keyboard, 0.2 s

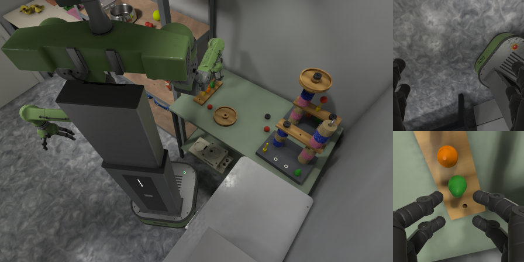R 83 1117 1127, 0 100 0, -59 0 81, 36, tips 18 -26 147, 18 26 147, -18 26 146, -18 -26 147. L -792 1100 658, 0 100 0, 91 0 40, 126, tips 18 74 147, 18 -74 147, -18 -74 147, -18 74 147. Base. Camera 1942, -3 84 54, 100 3 0

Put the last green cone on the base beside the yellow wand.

R> d1 f10
